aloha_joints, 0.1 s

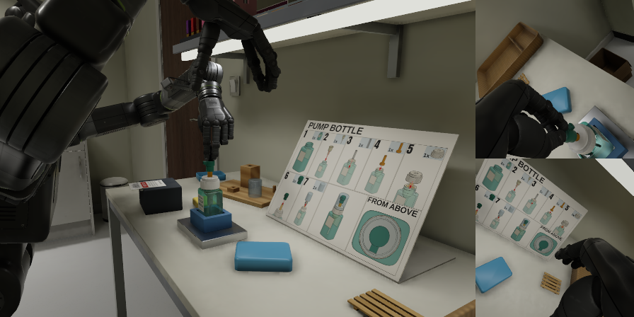R joints 156 68 -92 104 -79 103 -143, 394 -348 360, 0 0 -100, 100 0 0, 96, tips 15 -12 123, 21 106 124, 4 106 125, -13 107 122, -28 104 102. L joints 109 14 -74 85 113 -75 -24, 445 -89 200, 1 -1 -100, 14 99 -1, 0, tips 15 -40 124, 24 -50 126, 6 -50 125, -10 -40 65, -21 -39 59. Torso joints 181. Base. Camera 175 -870 347, 39 90 -19, 92 -40 -1
[1.904, 0.242, -1.284, 1.483, 1.971, -1.305, -0.418, 0.00, 0.015, -0.040, 0.124, 0.024, -0.050, 0.126, 0.006, -0.050, 0.125, -0.010, -0.040, 0.065, -0.021, -0.039, 0.059, 2.720, 1.190, -1.611, 1.810, -1.382, 1.806, -2.501, 1.00, 0.015, -0.012, 0.123, 0.021, 0.106, 0.124, 0.004, 0.106, 0.125, -0.013, 0.107, 0.122, -0.028, 0.104, 0.102, 0.181, 0.000, 0.000, 0.000]

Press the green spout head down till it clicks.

[1.888, 0.243, -1.294, 1.490, 1.957, -1.296, -0.422, 0.00, 0.016, -0.052, 0.120, 0.022, -0.045, 0.124, 0.005, -0.045, 0.123, -0.010, -0.040, 0.063, -0.021, -0.039, 0.056, 2.719, 1.189, -1.612, 1.807, -1.383, 1.805, -2.503, 1.00, 0.015, -0.012, 0.123, 0.021, 0.106, 0.124, 0.004, 0.106, 0.125, -0.013, 0.107, 0.122, -0.028, 0.104, 0.102, 0.181, 0.000, 0.000, 0.000]
